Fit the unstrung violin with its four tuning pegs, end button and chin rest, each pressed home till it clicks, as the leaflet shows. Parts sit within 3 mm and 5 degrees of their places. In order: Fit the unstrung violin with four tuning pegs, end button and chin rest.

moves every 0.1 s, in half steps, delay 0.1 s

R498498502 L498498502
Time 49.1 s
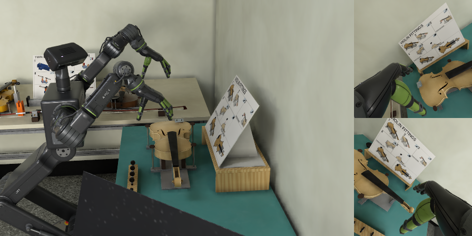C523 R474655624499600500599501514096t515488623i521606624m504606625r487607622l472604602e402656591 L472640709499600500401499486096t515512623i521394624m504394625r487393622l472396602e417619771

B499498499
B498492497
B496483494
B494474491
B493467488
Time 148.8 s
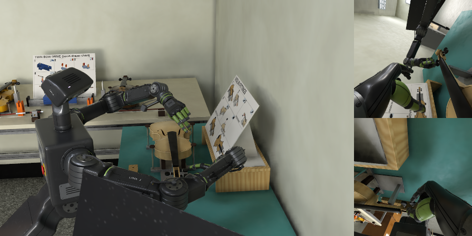C523 R509707607416507554502600491008t515530624i516562624m507544574r490540566l479539559e492683530 L505680649557579477489536593093t515510624i522396625m504407626r490460566l479461560e416675721

hold
Ri495512503
hold
hold
hold
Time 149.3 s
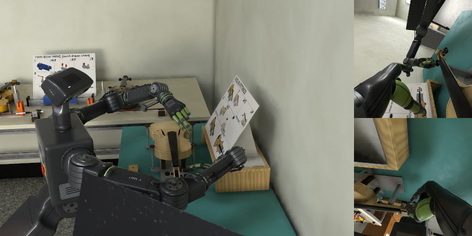C523 R510707607416507554502600491008t515530624i515562625m507544574r490540566l479539559e492683530 L505681649557579477489536593096t515512623i524394624m506394625r490460566l479461560e416675721

Ri495513502
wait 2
R483498506 L475502487505510505500t500494501i500505501m500504500
R495496505 L451506469512520510500t500483501i500517501m500513500
R513490503i496512500 L433512452517528515500i500516501
R528478498 L423518442522536520500t500486500i500513500m500512500
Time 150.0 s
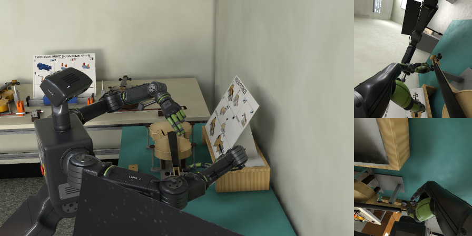C523 R510706607415506552501600491011t515530624i514570628m507544574r490540566l479539559e493683532 L498682645551583476497530595083t515502624i524405625m506402625r490460566l479461560e417674720

R528454486i500495498 L418522437523540524500t500486500i500513500m500512500e530472476
R513436475i501490498 L418522437523540524500t500485500i500513500m500512500
R499426464504498499500i502490499e497458484 L416520435525538523500t500485500i500512500m500512500e521488483
R493428455507494496500i501494499e492440471 L414520436525538523500t500489500i500512500m500512500e543478459
R487442437513488491500e485442454 L418526437525538522500t500492500i500507500m500512500e545482452
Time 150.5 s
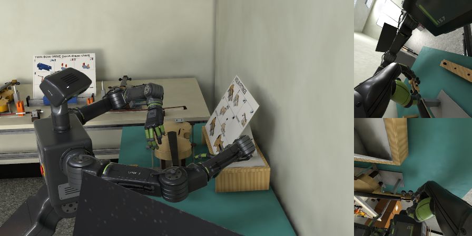C523 R515692601414505551501600493009t515530624i515565626m507544574r490540566l479539559e494677535 L474688628524595483528510595043t515480624i524425625m506420625r490460566l479461560e425668713

R482458422516484487500e476454442 L425534440520536520500t500499500i500505500m500511500e545492450
R477468415521480483500e470462435 L434548446516530517500t500498500i500503500m500505500e538504456
R474474411523478483500e467466435 L446562456513524514500t500501500i500501500m500500499
R474476409523478483500e461466437 L458570464511518512500t501495499i500503499m500501499r500500499l500499499
R472476412523478481500e460462443 L467572470508514509500t500499500i500501500m500501500r499500500
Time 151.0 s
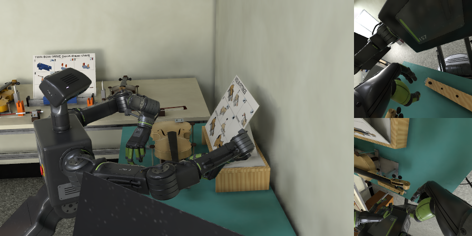C523 R509682578408509538515598512008t515530624i515564625m507544574r490540566l479539559e486664518 L456702614505600496553501585029t515476624i524432625m506431625r490460566l479461560e436667701

R472476412523478481500e455452450 L477570478505510505500t500495499i500503500m500504500r500500499
R474476413521478483500e453448459 L483562485505506503500t501492498i499504499m500505499r500500497l501500497
R477480427518480486500e461456471 L488546492502504502500t500499500i500501500m500500501r500500501l501500501
R483486444514486489500e470464482 L496530499t500503501i500498500
R490492471507492494500e482480491 L498514502r500500502l500500502
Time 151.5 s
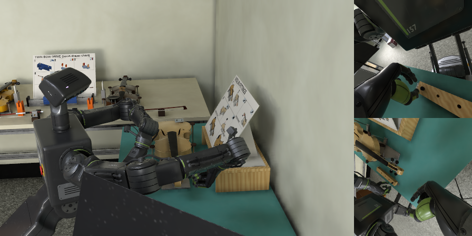C523 R502677553404518522526590536008t515530624i515564625m507544574r490540566l479539559e472650504 L451719609501600500560499580022t515471623i523435625m506433625r490460566l479461559e440676696

R494494493e496494499
Re500498502
L498498500
R498498500
hold
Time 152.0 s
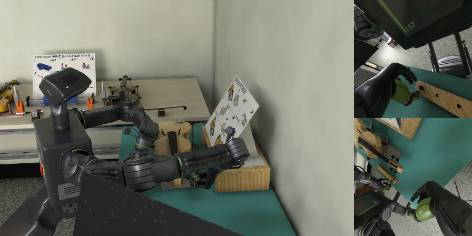C523 R502677552404519521526590536008t515530624i515564625m507544574r490540566l479539559e472649504 L451719609501600500559499580026t515474624i523433625m506432626r490460566l479461560e440676696

L498498500
hold
hold
hold
R496498503
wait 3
L497508505500498502500
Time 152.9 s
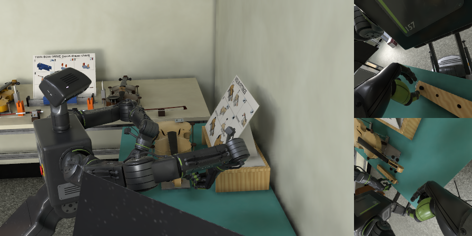C523 R502677552404519521526590536008t515530624i515564625m507544574r490540566l479539559e472649504 L451719609501600500559499580026t515474624i523433625m506432626r490460566l479461560e440676696

L495518507
L495524507498498502500
L495526505498498502500
L496522503
L498516500
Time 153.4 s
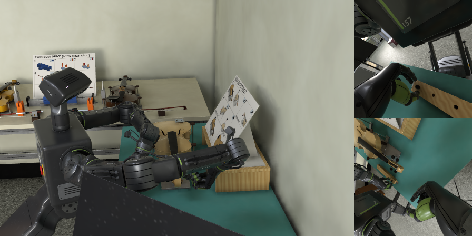C523 R502677553404519521526590536008t515530624i515564625m507544574r490540566l479539559e472649504 L450725611499600500558501582026t515474624i523433625m506432626r490460566l479461560e439680697

L498508500
hold
hold
Lt500495500i500503500m500506499
hold
Li500503500
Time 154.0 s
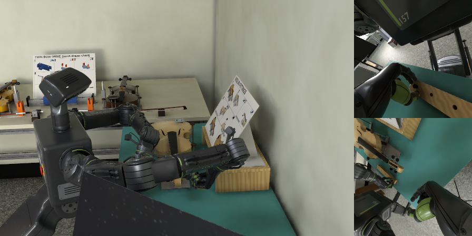C523 R502677552404519521526590536008t515530624i515564625m507544574r490540566l479539559e472649504 L450727611499600500558501581022t515472624i523434625m506435625r490460566l479461560e439681697

Lt500496500i500504500m500504500
Lm500504500
Lt500497500i500504500
Lt500496500i500504500m500504500
Li500504500m500504500
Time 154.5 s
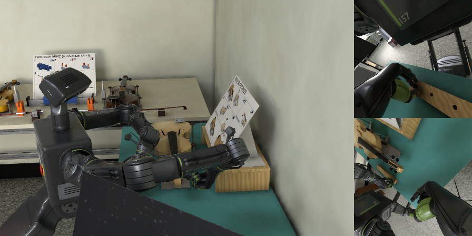C523 R502677552404519521526590536008t515530624i515564625m507544574r490540566l479539559e472649504 L450727611499600500558501581010t515466624i523440625m506442625r490460566l479461560e439681697

Lt500496500i500504500m500504500
Lt500501500i500504500m500499500
Lt500496498i500501499m500501499
Lt500491497i499502499m500503498r500500497l500500498
Lt501490497l501500497
